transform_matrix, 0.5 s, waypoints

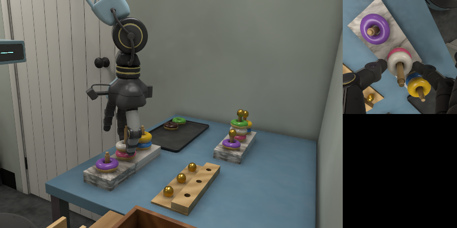R 701 1 79, -3 3 -100, -66 75 5, 48, tips 0 -37 176, 30 108 169, 0 34 178, -30 108 169. Camera 1001 -639 367, -26 92 -28, 96 28 5
matrix: -0.755 -0.655 -0.033 0.701 -0.656 0.754 0.033 0.001 0.003 0.047 -0.999 0.079; gripper: 0.048; thumb: 0.000 -0.037 0.176; index: 0.030 0.108 0.169; middle: 0.000 0.034 0.178; ring: -0.030 0.108 0.169

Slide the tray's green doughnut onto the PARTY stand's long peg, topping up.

matrix: -0.755 -0.655 -0.033 0.701 -0.656 0.754 0.033 0.001 0.003 0.046 -0.999 0.097; gripper: 0.064; thumb: 0.000 -0.045 0.176; index: 0.030 0.122 0.159; middle: 0.000 0.042 0.178; ring: -0.030 0.121 0.160
